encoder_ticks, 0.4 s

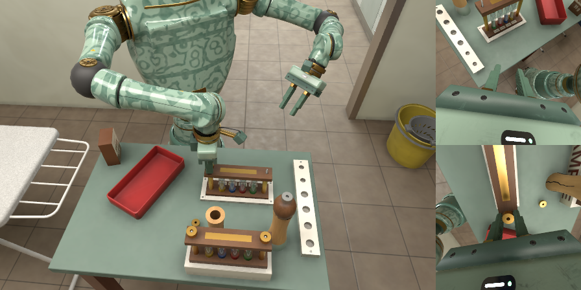R joints 100 23 -101 79 -114 99 -41, 532 -119 137, 0 -1 -100, 91 -42 0, 23. L joints 59 57 -50 112 -108 83 -54, 461 182 173, 17 -62 -77, -97 -26 0, 33. Torso joints 401. Base. Camera 1024 -295 808, -61 25 -75, 41 91 -3
3184,2305,898,2944,752,3179,1584,23,2722,2700,1481,3317,815,2994,1434,33,401,0,0,2048

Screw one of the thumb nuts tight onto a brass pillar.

3160,2309,932,2943,715,3203,1778,20,2721,2700,1480,3316,816,2992,1432,33,402,0,0,2048
